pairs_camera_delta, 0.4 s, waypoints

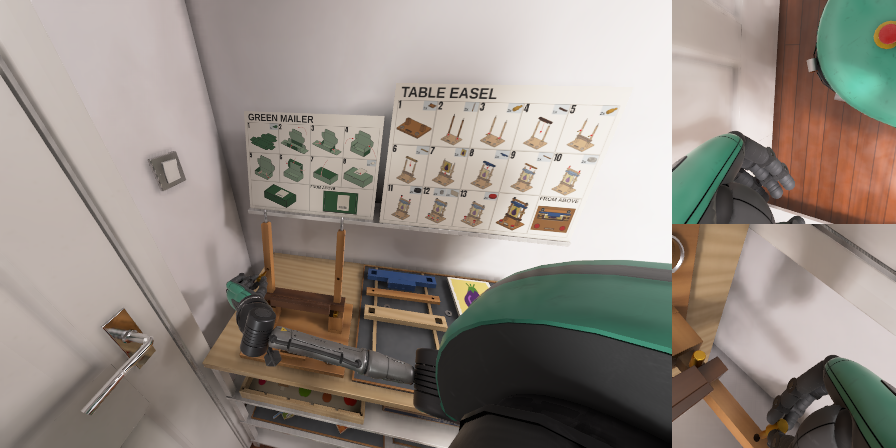R -209 154 610, 14 -36 92, -96 17 22, 4, tips 15 37 123, 24 54 125, 6 57 125, -10 43 56, -22 42 51. L -301 980 253, 26 95 -16, 51 -28 -81, 25, tips 15 -27 124, 21 -67 126, 4 -66 125, -12 -68 122, -27 -70 109. Base. Head -36 31. Camera 1451, 1 -85 -53

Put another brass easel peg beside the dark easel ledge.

R: position x=+3 y=-2 z=+8 rotation rx=+0.0 ry=-1.0 rz=-0.6 grip=-4 thumb thumb_x=+0 thumb_y=+14 thumb_z=-5 index index_x=-2 index_y=-7 index_z=-3 middle middle_x=+0 middle_y=-8 middle_z=-4 ring ring_x=+0 ring_y=-1 ring_z=+0 little little_x=+1 little_y=-1 little_z=+0 | L: position x=+0 y=+0 z=+0 grip=+1 thumb thumb_x=+0 thumb_y=+0 thumb_z=+0 index index_x=+0 index_y=+0 index_z=-1 middle middle_x=+0 middle_y=+1 middle_z=+0 little little_x=+0 little_y=-1 little_z=+0 | base forward=+0 left=+0 turn_left=+0.0 | head pan=+0.1 tilt=+0.0
